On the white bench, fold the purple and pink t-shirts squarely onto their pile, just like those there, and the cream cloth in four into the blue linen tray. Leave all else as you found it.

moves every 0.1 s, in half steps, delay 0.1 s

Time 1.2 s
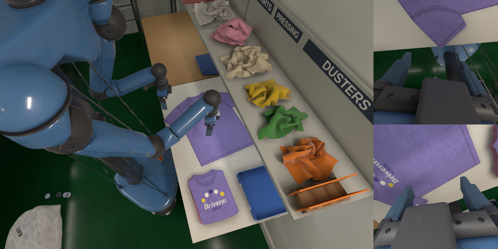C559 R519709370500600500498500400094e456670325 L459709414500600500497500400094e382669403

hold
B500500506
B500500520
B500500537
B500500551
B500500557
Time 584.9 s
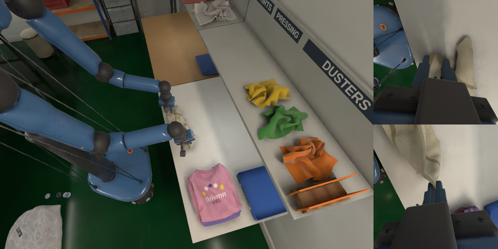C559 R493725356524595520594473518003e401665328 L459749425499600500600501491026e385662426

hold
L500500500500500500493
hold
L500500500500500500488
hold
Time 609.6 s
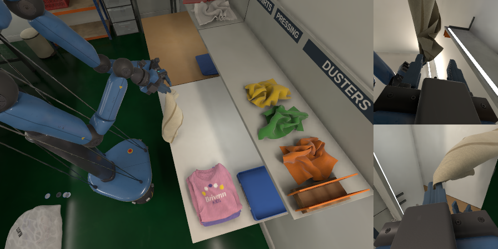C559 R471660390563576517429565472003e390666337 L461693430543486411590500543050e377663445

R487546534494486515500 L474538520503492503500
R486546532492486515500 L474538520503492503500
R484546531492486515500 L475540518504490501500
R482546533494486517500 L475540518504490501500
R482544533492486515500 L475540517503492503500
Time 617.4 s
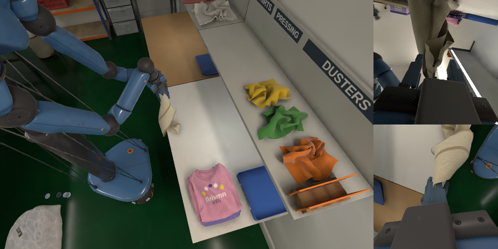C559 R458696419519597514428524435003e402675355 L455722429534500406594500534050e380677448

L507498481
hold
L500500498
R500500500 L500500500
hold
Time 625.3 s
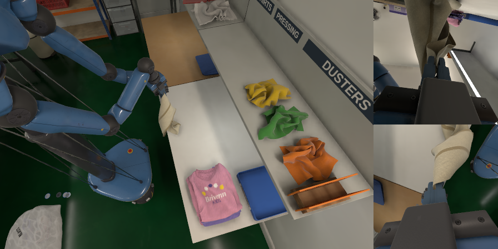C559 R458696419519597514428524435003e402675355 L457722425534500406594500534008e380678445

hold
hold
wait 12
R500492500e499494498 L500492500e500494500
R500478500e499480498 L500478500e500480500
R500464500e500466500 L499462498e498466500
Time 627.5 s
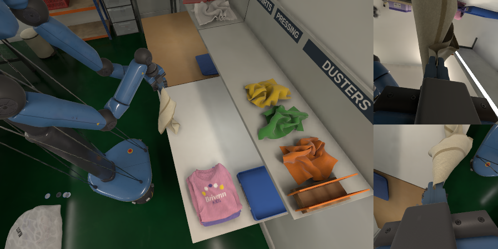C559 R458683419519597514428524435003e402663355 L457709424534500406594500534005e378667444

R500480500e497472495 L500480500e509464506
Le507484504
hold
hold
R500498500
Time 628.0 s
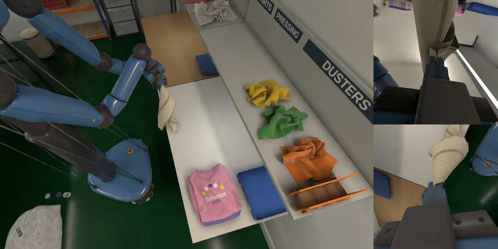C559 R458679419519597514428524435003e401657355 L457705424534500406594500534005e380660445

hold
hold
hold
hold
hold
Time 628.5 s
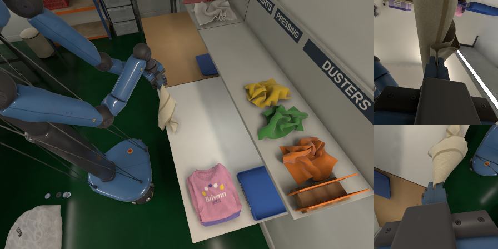C559 R458679419519597514428524435003e401657355 L457705424534500406594500534005e380660445

hold
hold
hold
hold
hold
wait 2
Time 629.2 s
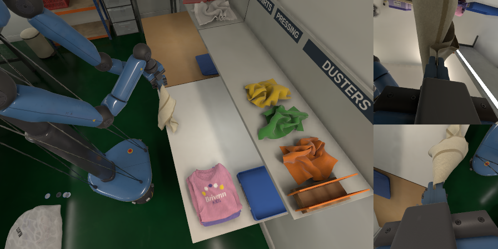C559 R458679419519597514428524435003e401657355 L457705424534500406594500534005e380660445

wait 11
R501496496504504499500 L500496500505502497500
R504492491510508500500 L502492499507502496500
R506490485514512501500 L503486497512502495500
R507486481518516500500 L503482497516504494500
R507484479520518501500 L505478495518506494500
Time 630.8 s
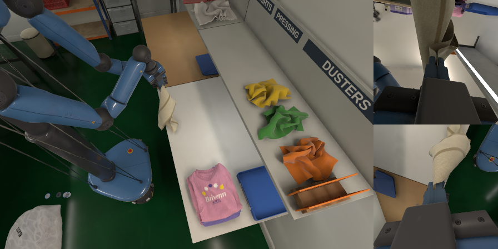C559 R459677417520596520424528441003e401658352 L457703424533504406594496533005e378661444

R509484480520518501500 L506476493518506494500
R509484480520518501500 L503474495516504492500
R507482479520518501500 L503474495516504492500
R508482477520518501500 L504472493516504494500
R508482477520518501500 L506470493516504494500
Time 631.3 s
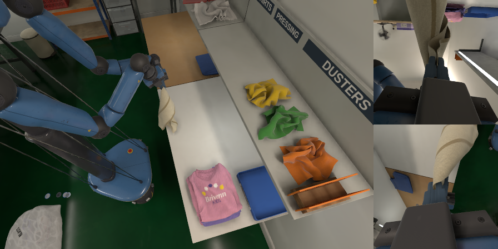C559 R461673411524591535416537461003e398662344 L459697423530519406595484527005e374663441

R506480477520518501500 L506470493518506492500
R506480475520516501500 L504468491518504492500
R506480475519506497500 L504466491519498490500
R507478473518494492500 L504464491519494488500
R505476470516490492500 L505460489520492486500
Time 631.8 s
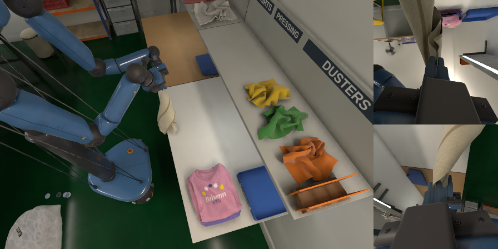C559 R463668405529584546411542481003e393664336 L460689421529531409594474521005e371664438

R507476471517490490500 L503458486522492485500
R507476471519492490500 L506454485522492487500
R507474471518492492500 L506452485522492487500
R507474471518490492500 L506454485520492486500
R508476469519490490500 L506454483520492486500
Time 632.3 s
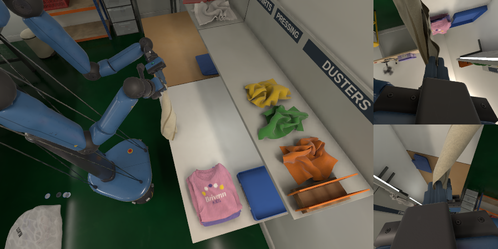C559 R465661396531570564418554482003e388666329 L462676417541546421588456520005e365666434

R508476469517490490500 L504454483522492487500
R506478468517490490500 L502456482520492484500
R506478468517490490500 L505456479518490484500
R506478468515490491500 L504456476516490485500
R506480468515488491500 L504458476516490485500
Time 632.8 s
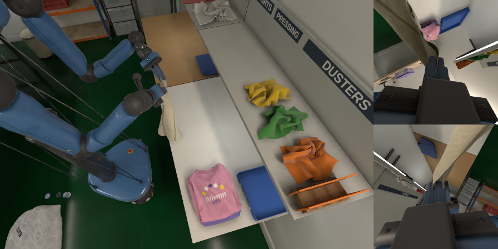C559 R466654387530555578425564484003e385667325 L463663412555553435579441517005e362666431

R505482470515488489500 L504458474514490485500
R503482472515490491500 L504460474514490485500
R502484474512490493500 L501466478512490486500
R501488480510492494500 L500474482509494490500
R501492486507496496500 L501482486506496493500
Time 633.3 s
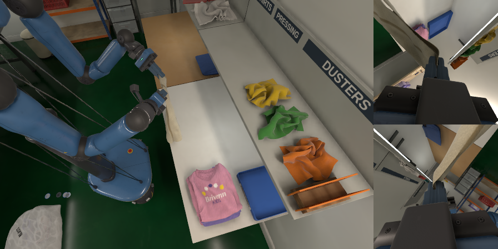C559 R468649379526541587433572485003e385667323 L464652405568553449568428515005e359667428

R502496492503498497500 L501488494503498497500
hold
hold
hold
L498500500
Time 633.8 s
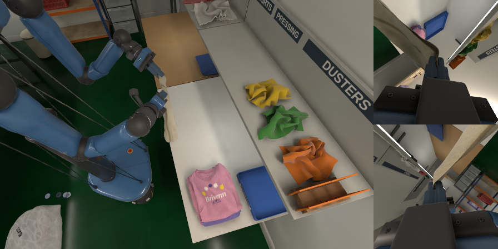C559 R468648377524538589435575486003e385667323 L464650403570552452565426514005e359667428

hold
hold
hold
hold
hold
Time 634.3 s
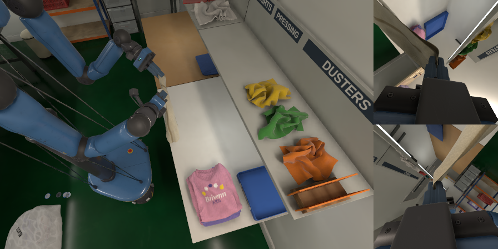C559 R468648377525538589435575486003e385667323 L464650403570552452565426514005e359667428

hold
hold
hold
hold
hold
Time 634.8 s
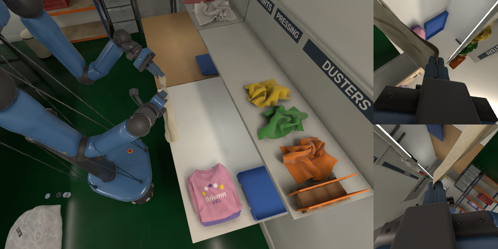C559 R468648377525538589435575486003e385667323 L464650403570552452565426514005e359667428

hold
hold
hold
hold
hold
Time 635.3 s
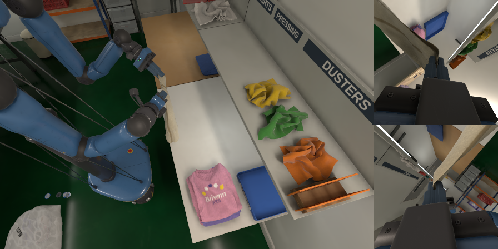C559 R468648377525538589435575486003e385667323 L464650403570552451565426514005e359667428

hold
hold
R500500500502498500500 L500500502504496501500
R500502502503496503500 L499502504506494501500
R500504502505492503500 L497504503508490502500
R500504502507490504500 L497504505509488504500
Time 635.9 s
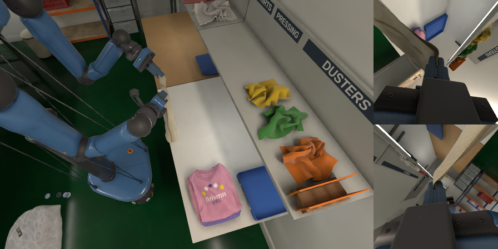C559 R468649377523537590434574486003e385667323 L464650404571554454565426514005e359667428

R500504502507488504500 L497504505509488504500
R500504502508488502500 L496504507509486504500
R500506502508490502500 L494504507509486504500
R500506502507490504500 L494504507509488504500
R500504502507490504500 L496504507509488504500
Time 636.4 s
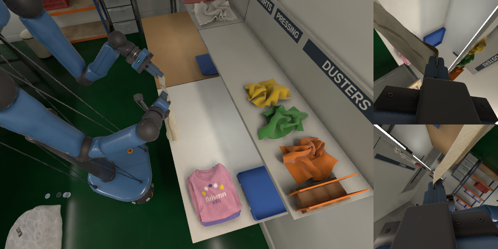C559 R468650378513531594434573485003e388666322 L463651405573559467566427516005e358667427

R500502502507492504500 L497502505507490504500
R500502502505494503500 L497502503505492503500
R500502500502496500500 L497500503506494501500
hold
R500500500500498500500 L500500502
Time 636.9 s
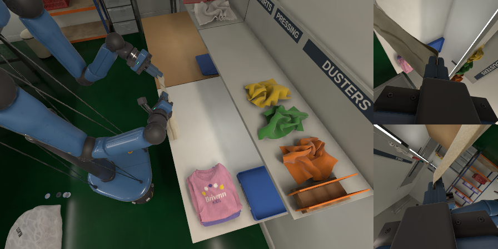C559 R468651379504526597433572484003e391666322 L462652407574564479567428516005e358667426

hold
hold
hold
B500499500
B500495500
B499490500
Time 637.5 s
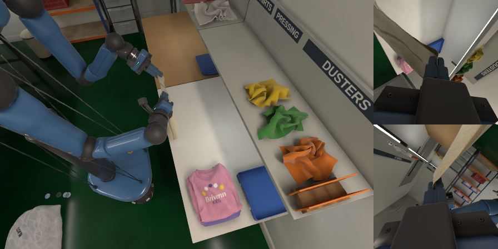C559 R468651379503526597433572483003e392666322 L462653407574564479567428516005e359667426

B498484499
B498478499
B498473499
B497468499
B496464498
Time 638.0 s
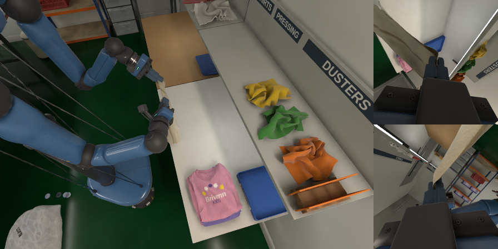C559 R469651371504526596433572483003e393666312 L463653399574564479567428516005e360667416

B496460498
L499498498 B496457498
B495453498
B495450497
B495448497
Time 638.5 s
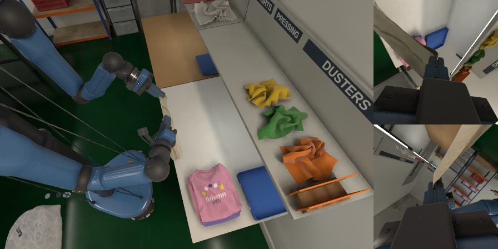C559 R472651348504526596433572484003e396666289 L467652376574564479567428516005e364667393

B495446498
B494445498
B495445497
R498498500 B495446497
B495447498
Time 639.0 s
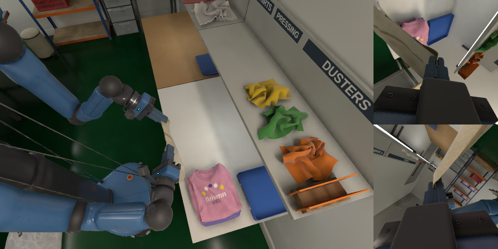C559 R476651316505526596433572484003e399666258 L471653344574564478567428515005e368667363

B494448498
B495450497
B495452497
B496455498
B496459499
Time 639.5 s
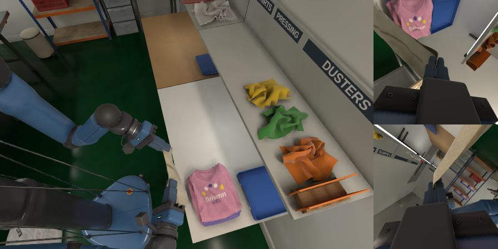C559 R480651283506526596432572485003e402666229 L475652311573564477567428514005e372667334

B497464498
B497468498
B497472499
B497478499
B498483499
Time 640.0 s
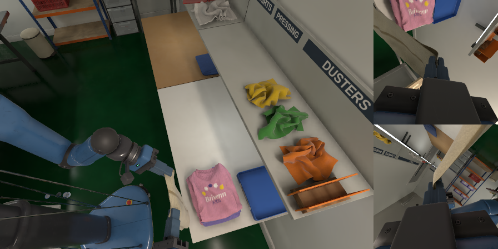C559 R482651263507526596432572486003e404666210 L478652291573564477568428514005e375667314

B499489500
B500494500
hold
hold
hold
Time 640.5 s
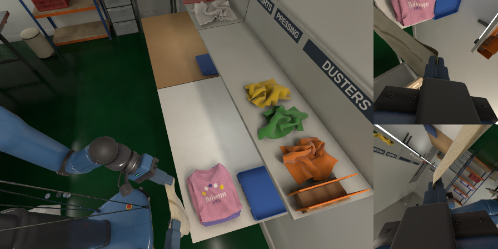C559 R483651257507526596432572486003e404666204 L478652285573564477568428514005e375667309

hold
hold
hold
hold
hold
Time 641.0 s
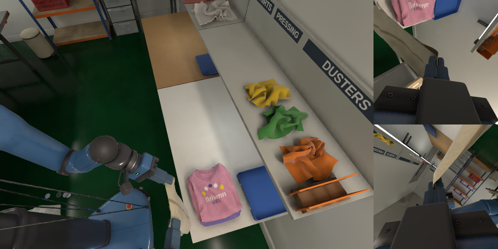C559 R483651257507526596432572486003e404666204 L478652285573564477568428514005e375667309

hold
hold
hold
hold
hold
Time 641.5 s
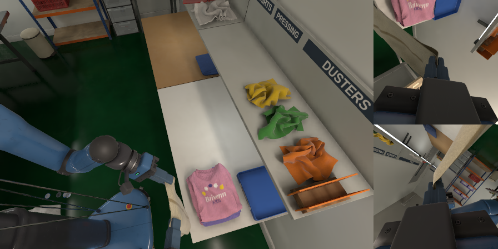C559 R483651258507526596432572486003e404666204 L478652286573564477568428514005e375667309

hold
hold
hold
hold
hold
hold
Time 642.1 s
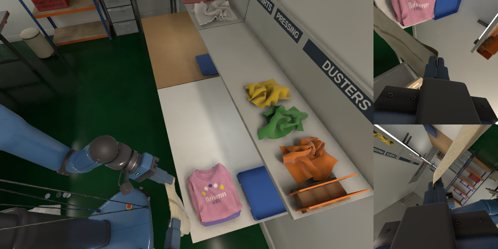C559 R483651258507526596432572486003e404666204 L478652286573564477568428514005e375667309

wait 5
R502500500 L502500500
R512500503 L512500503
R523500506 L523500506
R537500509 L536500511
R548502514 L548502514
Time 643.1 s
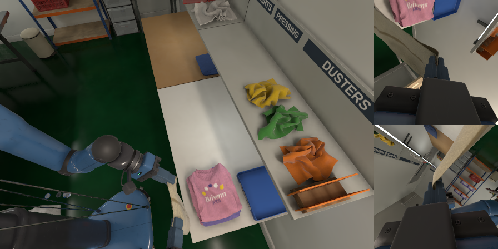C559 R485651258507526596432572486003e407665204 L481653286573564477568428514005e378667309

R552504515 L552504513
R552506513 L552506513500498500500
R550506513 L549506512
R547506512 L547506512
R547506512 L547506512
